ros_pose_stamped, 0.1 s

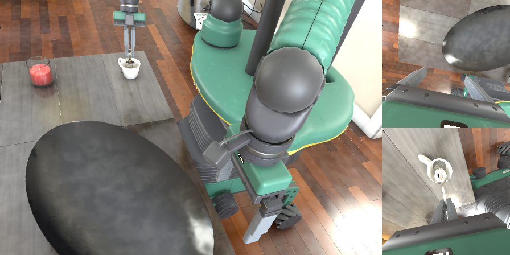R 344 -345 146, 9 42 -91, -98 19 0, 9. L 304 440 343, 0 0 -100, 0 -100 0, 110. Camera 516 661 797, -30 -64 -71, -94 31 12
right_pose: {position: {x: 0.3440, y: -0.3449, z: 0.1460}, orientation: {x: -0.620, y: 0.754, z: 0.137, w: 0.170}}
right_gripper: {position: 0.0087}
left_pose: {position: {x: 0.3037, y: 0.4400, z: 0.3431}, orientation: {x: -1.000, y: 0.000, z: 0.001, w: 0.001}}
left_gripper: {position: 0.1100}

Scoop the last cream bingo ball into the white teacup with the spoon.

right_pose: {position: {x: 0.3455, y: -0.3385, z: 0.1551}, orientation: {x: -0.623, y: 0.755, z: 0.130, w: 0.158}}
right_gripper: {position: 0.0008}
left_pose: {position: {x: 0.3038, y: 0.4402, z: 0.3429}, orientation: {x: -1.000, y: 0.000, z: 0.000, w: 0.000}}
